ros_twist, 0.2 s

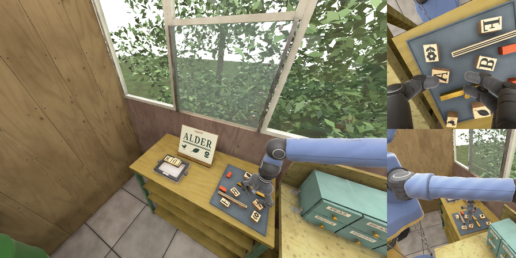R 549 -291 926, 0 0 -100, 73 68 0, 49, tips 0 -36 160, 15 36 161, -15 36 161. Camera 143 2 1664, 81 10 -58, 12 -99 -1

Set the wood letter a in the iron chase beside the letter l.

twist: {linear: {x: -0.055, y: -0.112, z: -0.063}, angular: {x: -0.01, y: 0.00, z: -0.27}}
gripper: {position: 0.049}
thumb: {thumb_x: 0.000, thumb_y: 0.000, thumb_z: 0.000}
index: {index_x: 0.000, index_y: 0.000, index_z: 0.000}
middle: {middle_x: 0.000, middle_y: 0.000, middle_z: 0.000}
